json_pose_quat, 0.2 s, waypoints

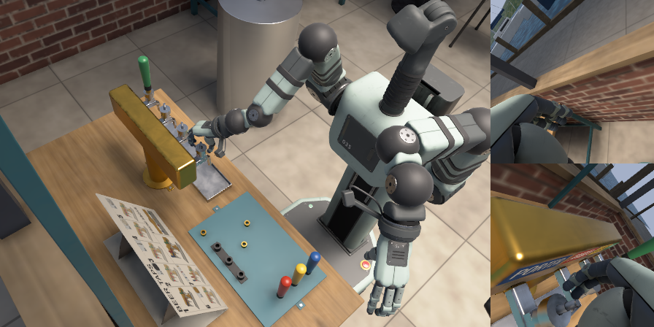R 465 -311 259, 3 -8 -100, 42 -90 8, 43, tips 13 12 104, 21 67 105, 5 68 105, -8 34 51. L 497 304 542, 1 0 -100, -66 -75 0, 81, tips 13 10 103, 18 -89 104, 3 -89 105, -11 -90 102. Base. Camera 862 337 1237, -39 -43 -81, -80 60 7
{"right": {"position": [0.465, -0.311, 0.259], "rotation": [0.041, 0.976, 0.215, 0.007], "gripper": 0.043, "thumb": [0.013, 0.012, 0.104], "index": [0.021, 0.067, 0.105], "middle": [0.005, 0.068, 0.105], "ring": [-0.008, 0.034, 0.051]}, "left": {"position": [0.497, 0.304, 0.542], "rotation": [0.000, -0.936, 0.353, -0.004], "gripper": 0.081, "thumb": [0.013, 0.010, 0.103], "index": [0.018, -0.089, 0.104], "middle": [0.003, -0.089, 0.105], "ring": [-0.011, -0.090, 0.102]}, "base": [0.000, 0.000, 0.000]}

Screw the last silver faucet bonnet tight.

{"right": {"rotation": [0.036, 0.897, 0.441, 0.017], "gripper": 0.042, "thumb": [0.012, 0.012, 0.104], "index": [0.021, 0.066, 0.105], "middle": [0.005, 0.066, 0.105], "ring": [-0.008, 0.033, 0.055]}, "left": {"position": [0.498, 0.303, 0.542], "rotation": [0.001, -0.935, 0.353, -0.004]}}
